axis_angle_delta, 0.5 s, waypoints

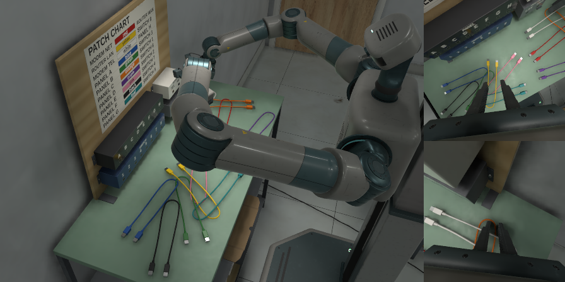R 746 -348 20, 26 9 -96, 34 -94 0, 22. L 584 104 218, 13 -5 -99, -38 -93 0, 36. Base. Camera 210 977 1054, 24 -70 -67, -94 -34 2

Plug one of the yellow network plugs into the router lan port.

right position: 0.1 0.0 -0.4; rotation: 0.61 0.80 0.03 0.1; gripper: 0.0
left position: 0.0 0.0 0.0
base: 0.0 0.0 0.0
